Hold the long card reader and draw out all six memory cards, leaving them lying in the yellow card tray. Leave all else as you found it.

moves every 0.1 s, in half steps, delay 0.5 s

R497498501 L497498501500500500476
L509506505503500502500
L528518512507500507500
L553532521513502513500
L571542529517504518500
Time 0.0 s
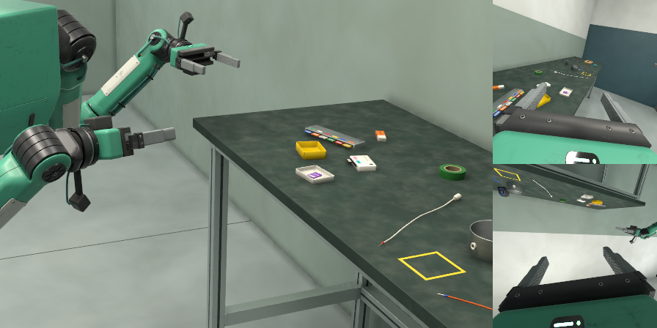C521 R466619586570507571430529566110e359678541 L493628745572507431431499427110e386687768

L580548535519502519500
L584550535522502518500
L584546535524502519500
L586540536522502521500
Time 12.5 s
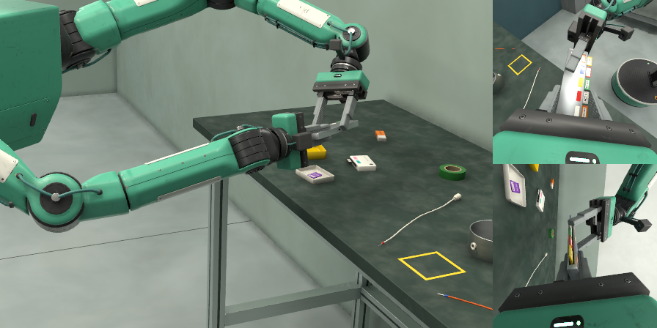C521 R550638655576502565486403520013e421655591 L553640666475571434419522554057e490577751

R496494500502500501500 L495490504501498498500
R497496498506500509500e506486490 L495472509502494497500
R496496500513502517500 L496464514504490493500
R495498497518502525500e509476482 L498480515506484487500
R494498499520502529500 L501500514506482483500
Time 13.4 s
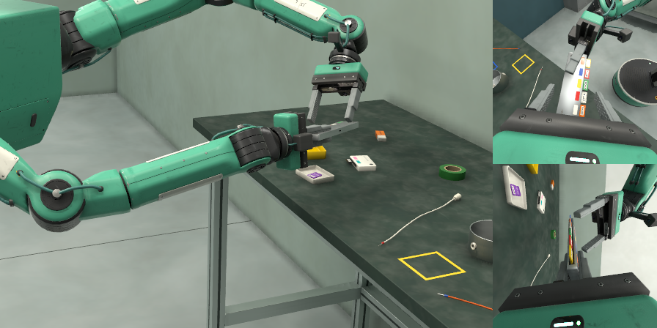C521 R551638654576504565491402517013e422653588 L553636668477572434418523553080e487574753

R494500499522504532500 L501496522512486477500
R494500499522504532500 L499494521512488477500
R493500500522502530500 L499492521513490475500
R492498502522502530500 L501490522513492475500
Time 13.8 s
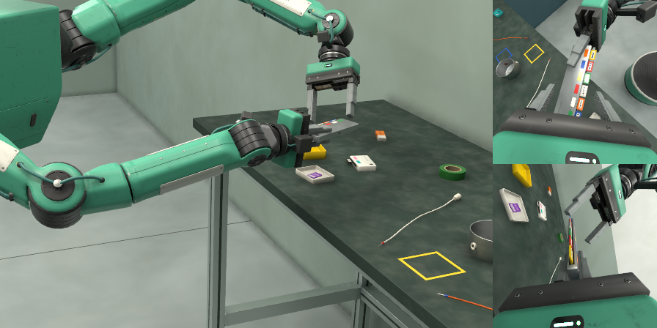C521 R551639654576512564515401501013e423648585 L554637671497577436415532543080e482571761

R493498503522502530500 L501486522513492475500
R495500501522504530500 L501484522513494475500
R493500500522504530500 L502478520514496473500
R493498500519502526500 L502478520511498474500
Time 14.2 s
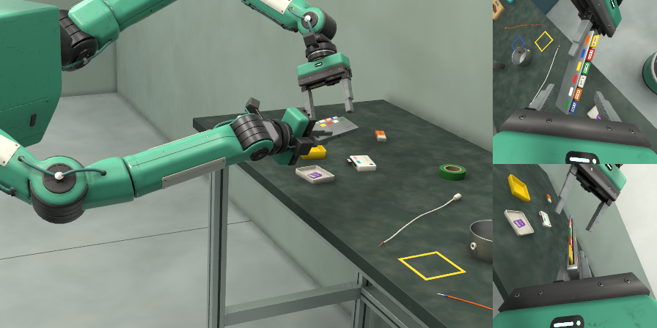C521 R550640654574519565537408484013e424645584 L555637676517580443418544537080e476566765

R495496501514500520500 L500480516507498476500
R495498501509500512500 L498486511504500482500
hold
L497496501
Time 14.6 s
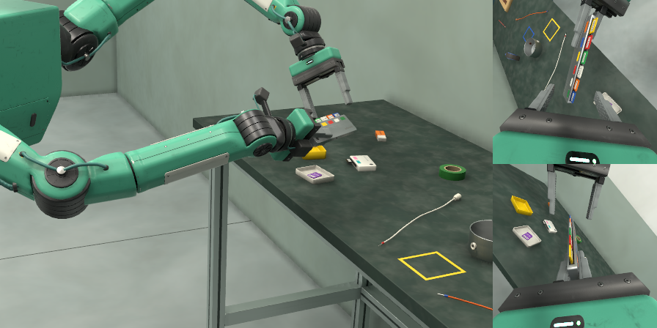C521 R550641655571525567555422470013e425643584 L555635681535580452425555537080e470557765

hold
L497498501
hold
hold
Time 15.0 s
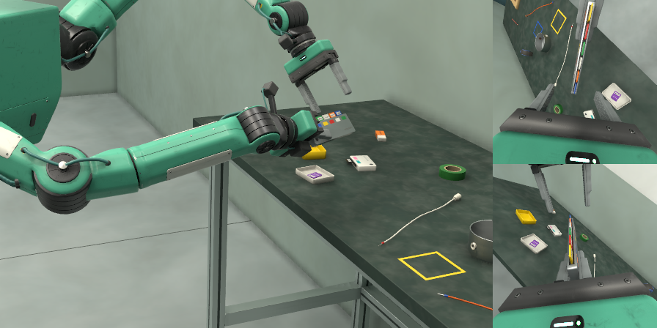C521 R549641655567528569566435462013e426641585 L556631684549576457435564540080e465548762

hold
hold
L500508496500498500460
L505518491500496500460
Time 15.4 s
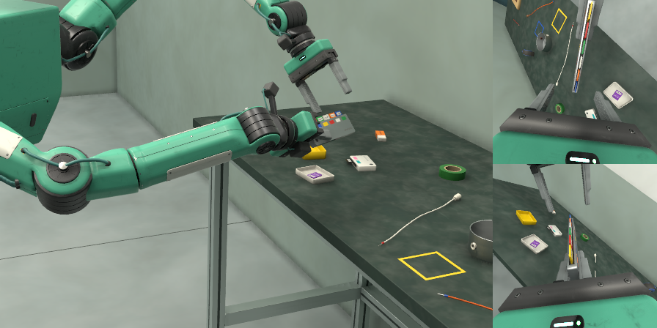C521 R549641655567528569566436462013e426641585 L556631684549576457435565540080e465547762

L509522489500498500460
L509520489500498500460
L508514491500498500473
R496494500 L504508490
L499504495
hold
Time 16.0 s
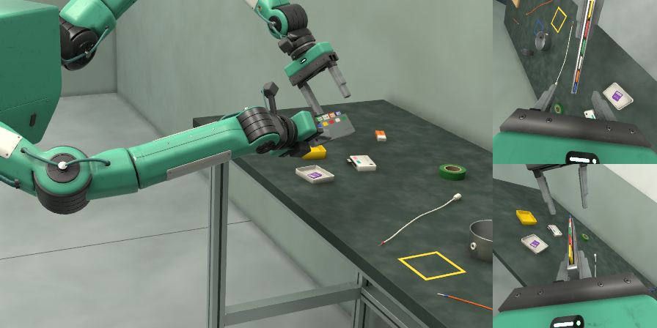C521 R549641655567528569566436462013e426641585 L557633683550576457435565539059e466547760

hold
hold
hold
L498496499500500500487
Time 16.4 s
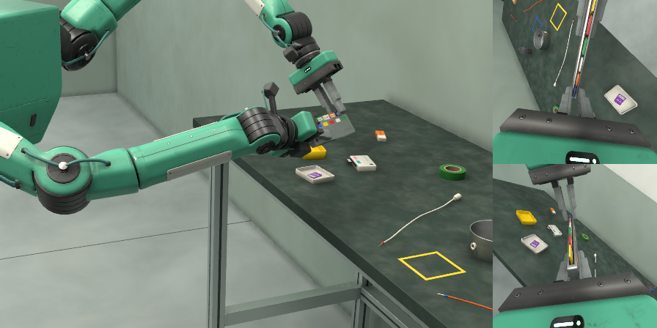C521 R549641655567528569566436462013e426641585 L559637681550576458434564538013e470547756

hold
hold
hold
hold
hold
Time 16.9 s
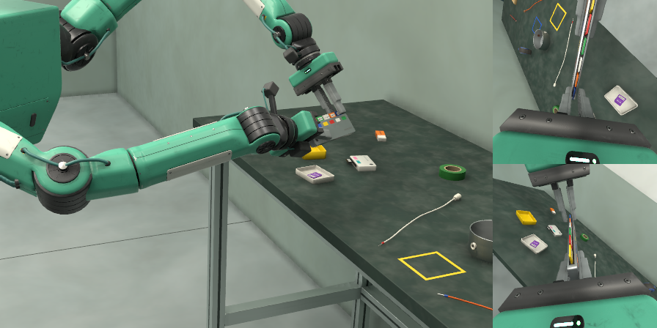C521 R549641655567528569566436462013e426641585 L559637681550576458434565538013e470547756

L493490503
L485478509
L477468519
L471464524
L475480541503490499500
L483512562504478500500
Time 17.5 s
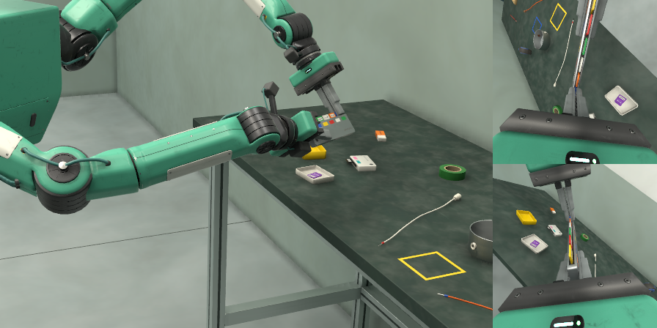C521 R549641655567528569566436462013e426641585 L560637681550576458434564538001e470548756

L488536577505468503500
L491550588505464503500e494450429
L492542575503468502500
L491526549502480501500
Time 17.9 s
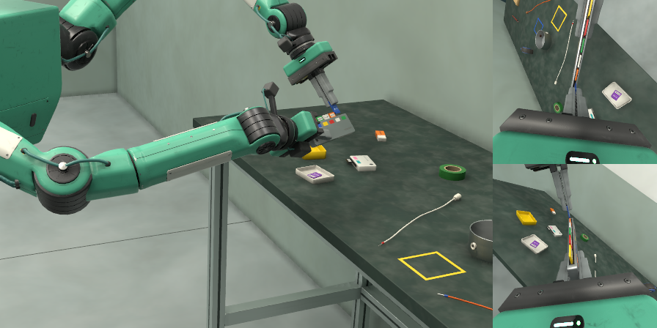C521 R549641655567528569566436462013e426641585 L556632686550576458434565538001e465546761

L494512529502488501500
L495508523502490501500
L495510520503492502500e511498478
L493512519503492502500e510510506
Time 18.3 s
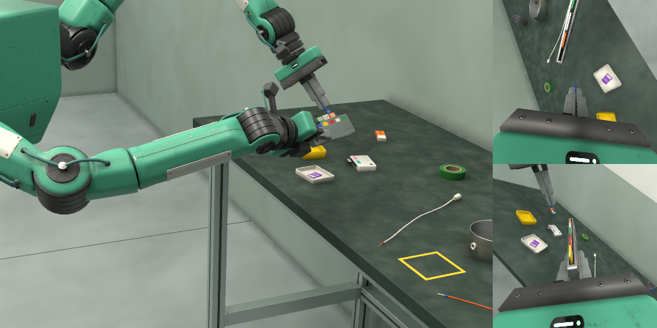C521 R549641655567528569566436462013e426641585 L554640702557578473426562524001e460535752

L495510520503492499500e507520535
L496508521501490498500
R496496502 L496510526501488498500
L493524550502480501500e502558588
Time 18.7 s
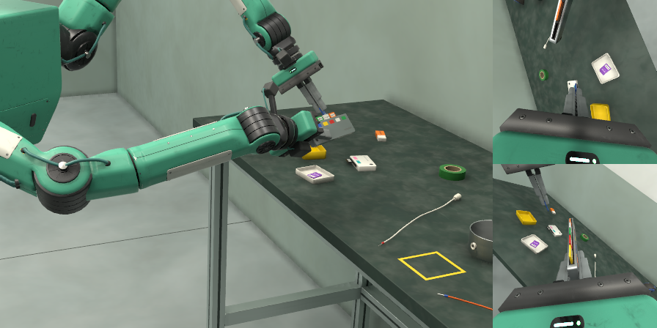C521 R549641655567528569566436462013e426641585 L553643709558579479423562517001e460531742

L490540574503470502500e504568594
L488550589505464503500e507562570
L488550589506464501500e509550547
L488554582506466501500e512550538
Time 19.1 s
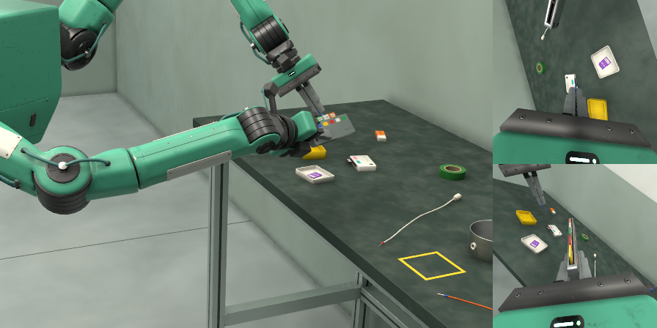C521 R549641655567528569566436462013e426641585 L553646713559579484422561513001e461534747

L489556568503470502500e518550532
L491552546503482502500e520548524
L495540520503492499500e518540516
L497520505e512526507
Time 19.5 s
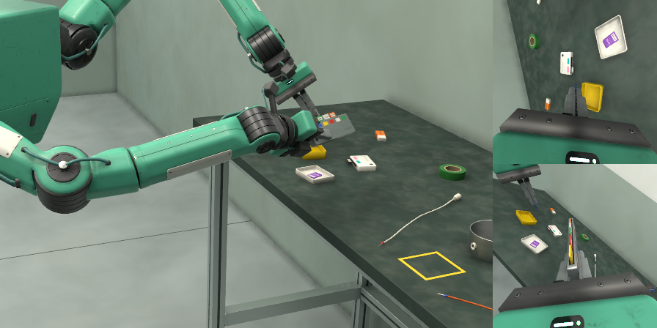C521 R550641655567528569566436462013e426641585 L551655729559580499420559497001e460545765

Le506512501
L497496498500500500500
hold
hold
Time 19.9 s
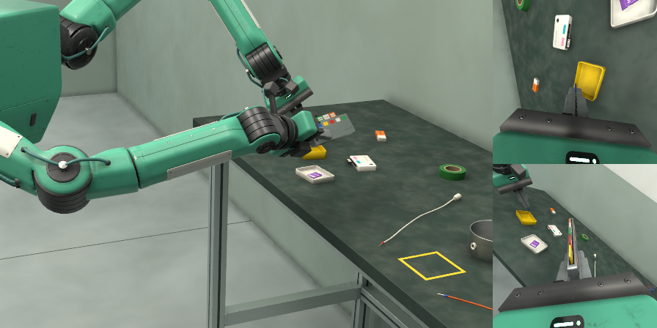C521 R550641655567528569566436462013e426641585 L550666741558581510420559485001e462555772

L498510499
L501522498
L501528498
L501524498
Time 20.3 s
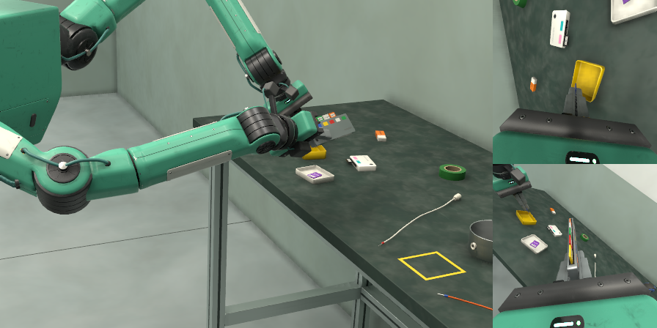C521 R549641655567528569566436462013e426641585 L550668742558581512421559484001e463558774

L498512499
hold
hold
L497496501500500500512
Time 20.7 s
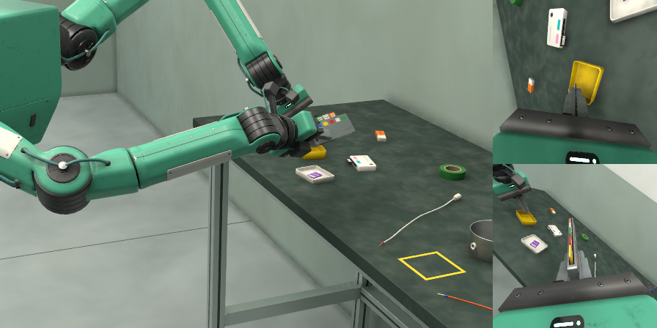C521 R550641655567528569566436462013e426641585 L550672742558581512421559484001e464560774

hold
hold
R496496500
L496492500
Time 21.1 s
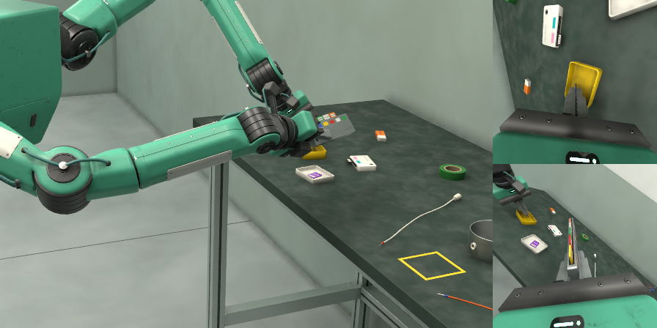C521 R550641655567528569566436462013e426641585 L551675742558581512421559484001e466564776

L490474496
L486454492500502500500e489460484
L487440468498510499500e487448476
L492432444497520498500e488448469
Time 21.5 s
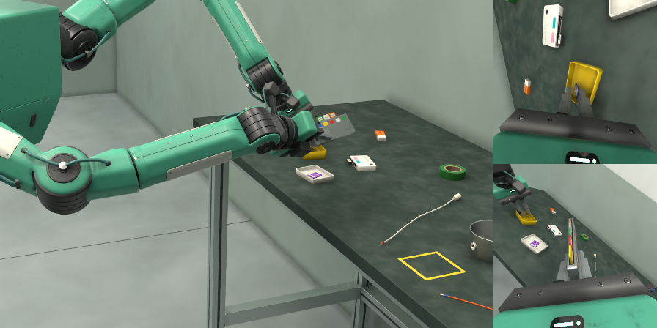C521 R550641655567528569566436462013e426641585 L551675742557581512421559484013e466564776

L498436419497530498500e494452464
L502438405497534498500e501456456
L504442397495536497500e506454448
L504440394495538497500e507464455
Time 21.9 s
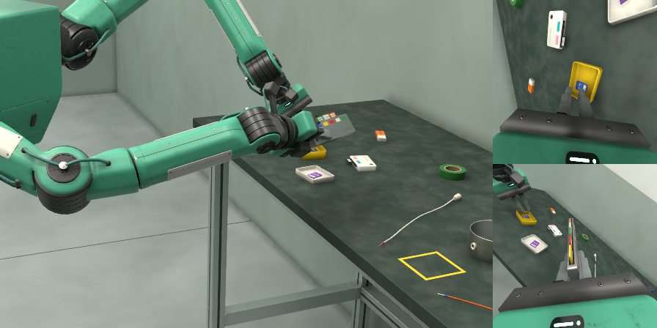C521 R550641655567528569566436462013e426641585 L549669740558581511420559485013e464560774

L503440396495538497500e504486482
L502440398495538497500e505502496
L502440398495538497500e510520511
L502440398495538497500e518528513
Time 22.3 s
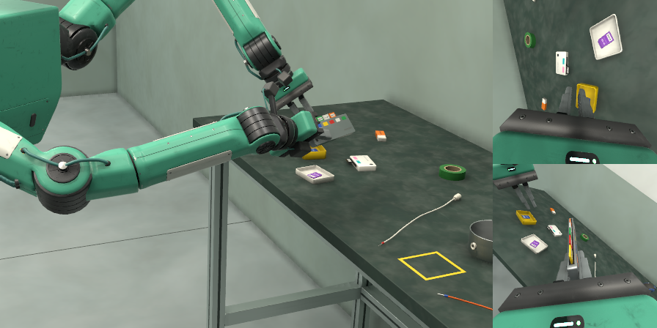C521 R550641655567528569566436462013e426641585 L550656723560580496420560501013e462549767

L500442400494538499500
L502448405495534497500
L508476430495524497500
L514502454497512498500
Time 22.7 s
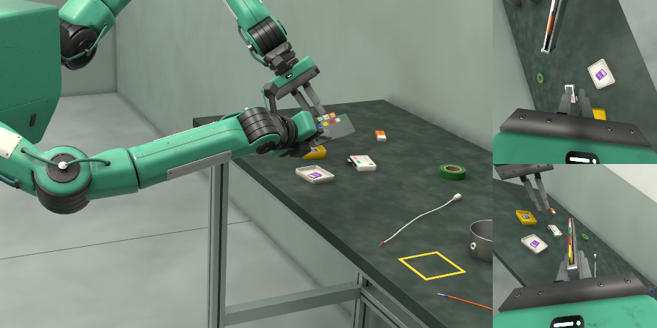C521 R549641655567528569566436462013e426641585 L551643701558578477424562521013e462544762

L513518475
L509518485500502500500
L504510493
hold
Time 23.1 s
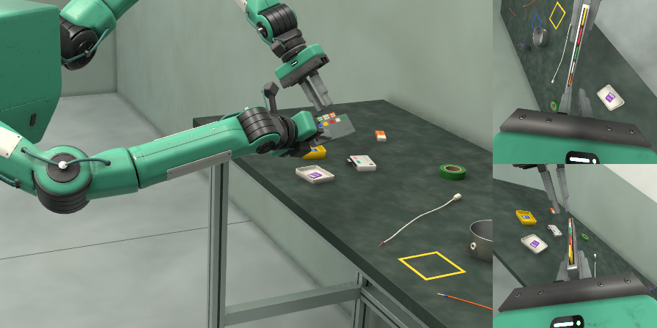C521 R550641655567528569566436462013e426641585 L552633680551576461433564537013e466549764

L496498500
hold
hold
hold
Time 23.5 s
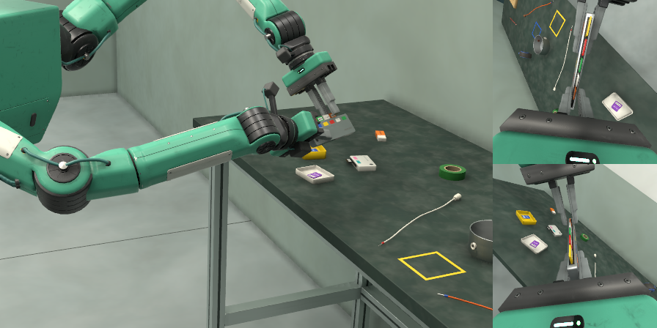C521 R550641655567528569566436462013e426641585 L555636676550576459434564539013e471552760

L497496501500500500487
hold
hold
hold
hold
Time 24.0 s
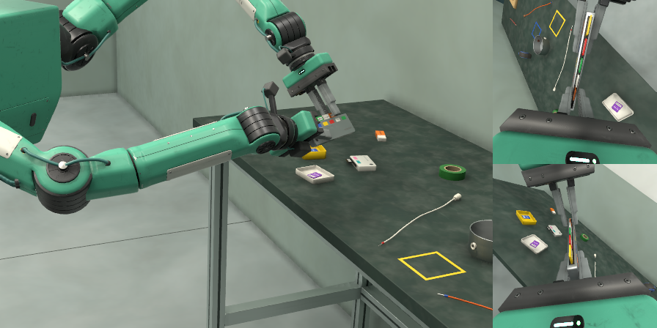C521 R549641655567528569566436462013e426641585 L556636675550576458434564539013e471553760

hold
L492490502
L483478508
L475468518
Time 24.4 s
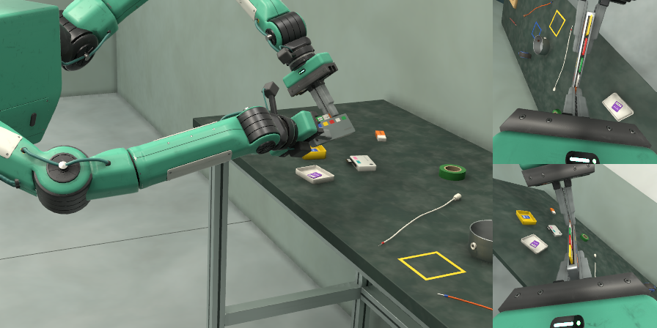C521 R550641655567528569566436462013e426641585 L556636675550576458434564539001e471553760

L473464526501498498500
R497496498500502500500 L478482540500490500500
R496496500 L490512559502478501500
L496538575505468503500
L500548584505464503500
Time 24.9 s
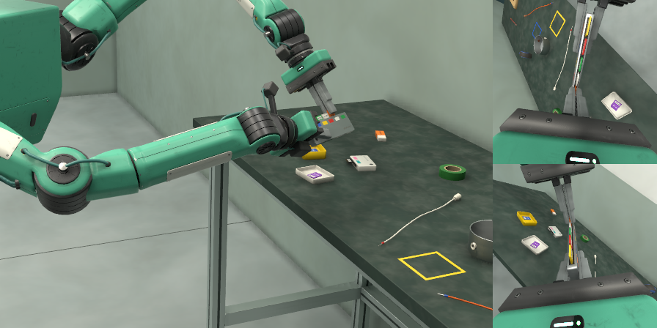C521 R549640655567527569566436462013e426641585 L555635676550576458434564539001e470553762

L499548586505464503500
L499548586505464503500
L499550586506464501500
L499552586506462501500e512526515
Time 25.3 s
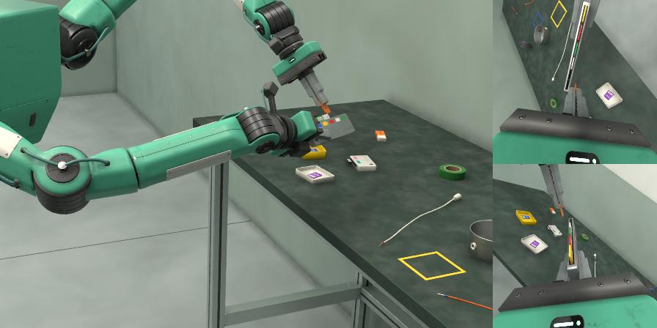C521 R549641655567528568566436461013e426641585 L551633687554577465430564532001e464550766

L499550586505462503500e512532519
L498548588505462503500e514536520
L498550583505464503500e515538521
L498556576506468501500e520542517
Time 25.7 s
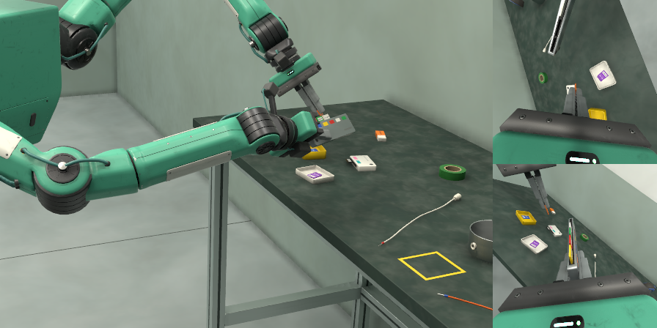C521 R549641655567528569566436461013e426641585 L552644705559579482422561515001e461545764

L496556556504476500500e522544514
L496546530502488501500
L496528510500496500500
L497510501
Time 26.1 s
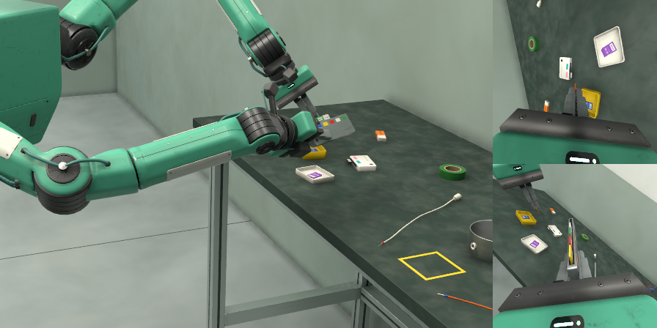C521 R549641655567528569566436461013e426641585 L552655724559580501420559495001e463551769

hold
hold
hold
hold
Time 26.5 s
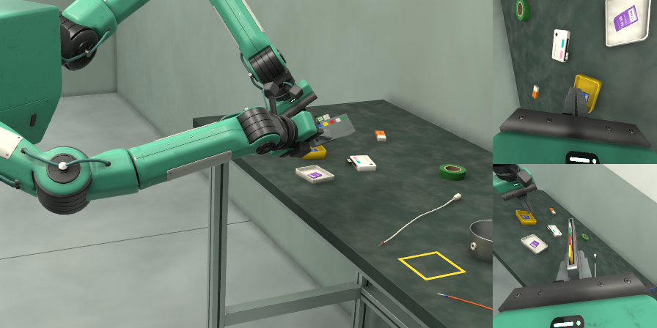C521 R550641655567528569566436461013e426641585 L552667734558581511420559485001e466559772

L497512501
L499526502
L499532502
L500526500
L498514499
hold
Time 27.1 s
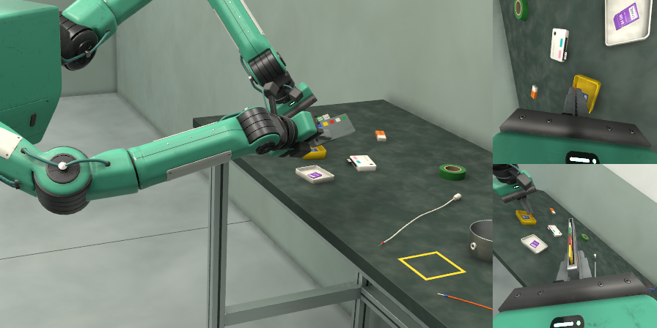C521 R549641655567528569566436461013e426641585 L552668734558581511421559485001e466561773

hold
L497496501
L497496501500500500512
hold
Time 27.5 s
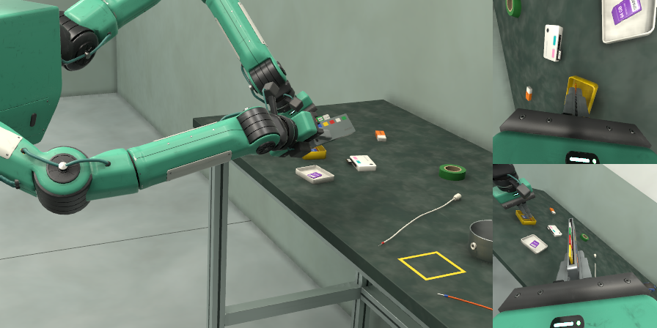C521 R550641655567528568566436461013e426641585 L552674734558581511421559485001e469567775

hold
hold
L496494500
L491476499e497480489
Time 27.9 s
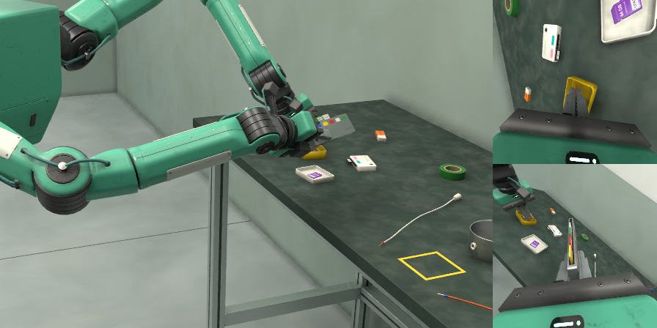C521 R549641655567528569566436461013e426641585 L552675734558581511421559485001e469568775

L487454494
L484438472500508500500
L487434445498518499500
L491434422497528498500e493456473
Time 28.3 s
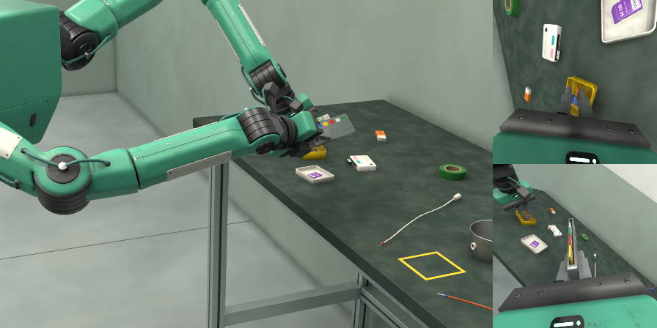C521 R549641655567528569566436461013e426641585 L552675734558581511421559485013e469567775

L494438407495536497500e498458466
L493440400495538497500e500460462
L493440400495538497500e502460459
L493438400495538497500e501458452
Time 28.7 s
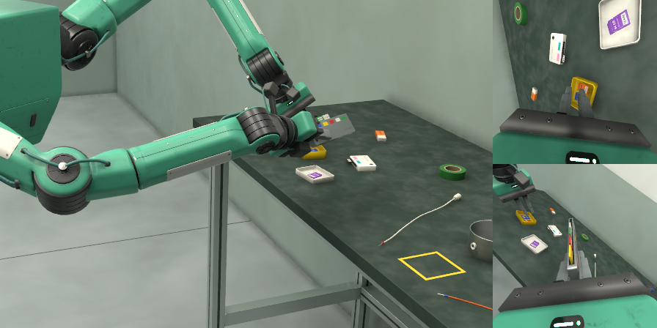C521 R549641655567528569566436461013e426642585 L551667731558581509420559486013e466560773

L493438400495538497500e504474467
L492438399495538497500e506492483
L492438401495536497500e509498485
L491442403495536497500
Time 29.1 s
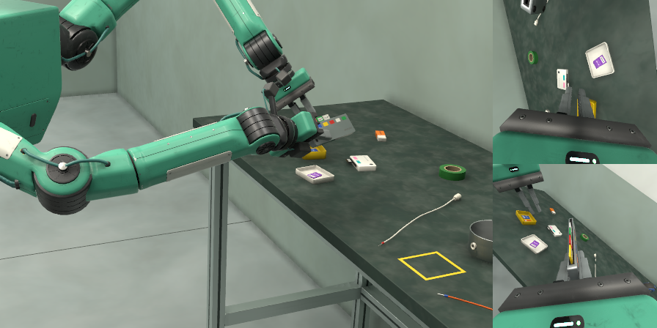C521 R550641655567528569566436461013e426642585 L550653710560580491420560506013e464551767

L494448407495534497500
L502476431497524498500
L511502455498512499500
L513518475498506499500
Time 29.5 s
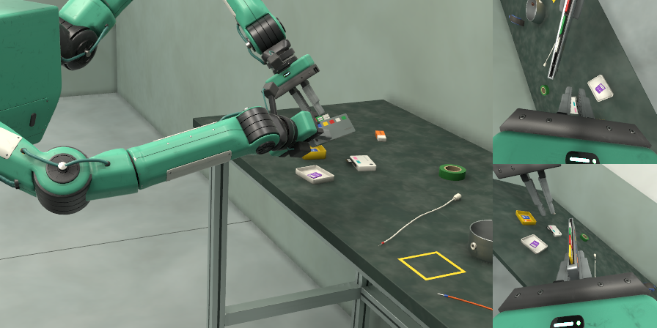C521 R549641655567528569566436461013e426641585 L549640689556578472426562525013e464544760

L511518486498502499500
L504510493
hold
hold
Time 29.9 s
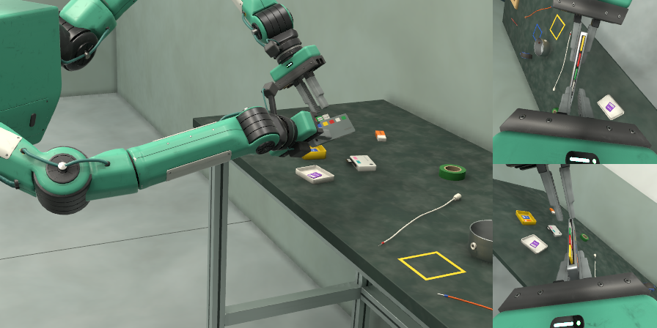C521 R549641655567528568566436461013e426641585 L549633672550576460433564538013e467546758

hold
hold
L497498501500500500487
hold
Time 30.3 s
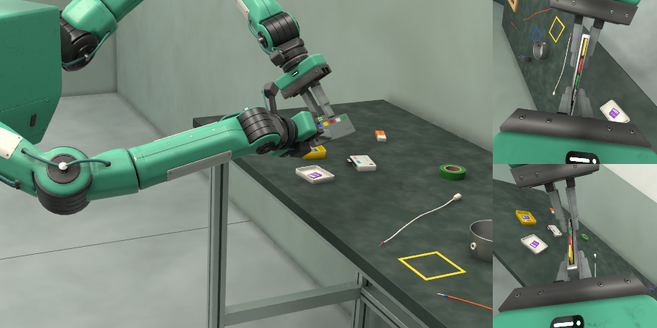C521 R550641655567528569566436461013e426641585 L552636669550576459434564539013e471548755

hold
hold
hold
hold
L491490504
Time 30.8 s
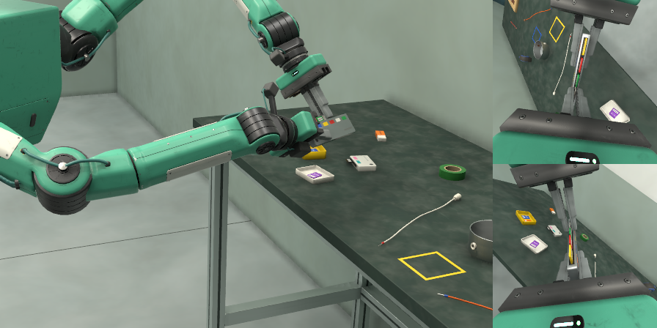C521 R549641655567528569566436461013e426641585 L552636669550576458434565539002e471548755

L482476510
L474466519
L471464529500496500500
L479484550502488501500
L492516575503478502500
L503542595505468503500e482476496
L505550604505464503500e486480492
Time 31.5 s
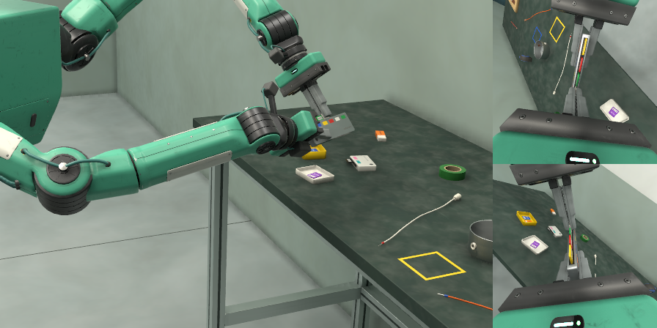C521 R549641655567527569566436461013e426642585 L551634670550576458434564538001e470548757

L505548606506464501500e492498505
L503550607506464501500e498518522
L504550608505464503500e501526529
L503550607505464503500e503532530
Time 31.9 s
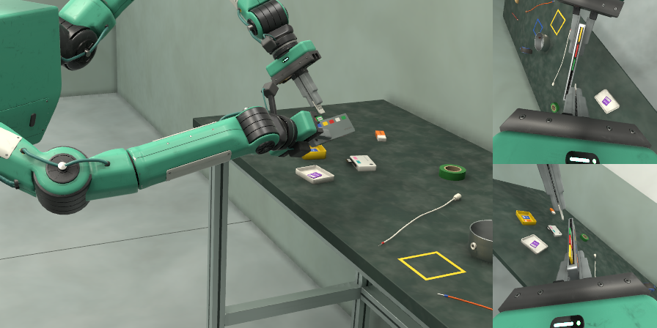C521 R549641655567528568566436461013e426641585 L547632681553577463431564533001e463546763

L504548605506464501500e505534531
L502548604506464501500e506536529
L501550602505466503500e508538526
L500554596505468503500e511542523
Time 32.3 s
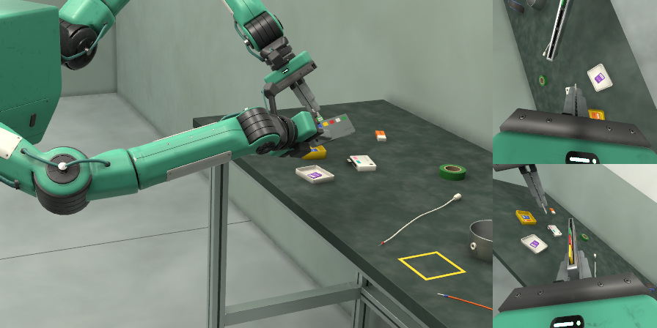C521 R549641655567528569566436461013e426641585 L549643703559579481423562516001e460545765

L501552571504474500500e516542519
L499548537503486499500
L497532512
L496514502
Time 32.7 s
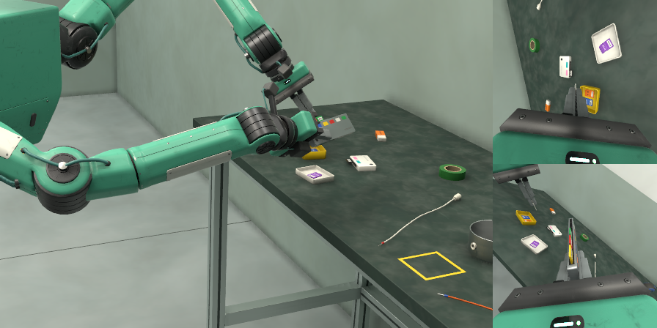C521 R549641655567528569566436461013e426641585 L550654726560580499420560498001e459551772

hold
L496496500
hold
hold
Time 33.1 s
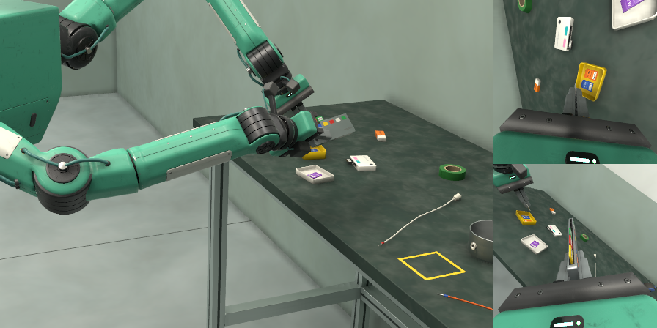C521 R549641655567528569566436461013e426641585 L550666741558581511421559485001e461560777

hold
L498510499
L500524500
L499530502
